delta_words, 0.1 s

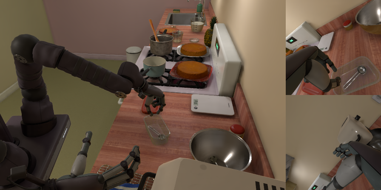R -92 388 371, 42 -13 90, 91 3 -42, 114, tips 15 -24 137, 21 109 141, 4 109 141, -13 110 136, -28 111 118. L 35 611 766, 0 100 0, -92 0 -39, 5, tips 15 -26 140, 15 -58 140, 7 -35 80, -9 -32 70, -22 -32 63. Camera 721, -2 56 83, 100 3 0

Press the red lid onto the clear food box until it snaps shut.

R right 0 tipaway 0 L right 0 open 6t500507502i500491502m499500505r500501503l500500500
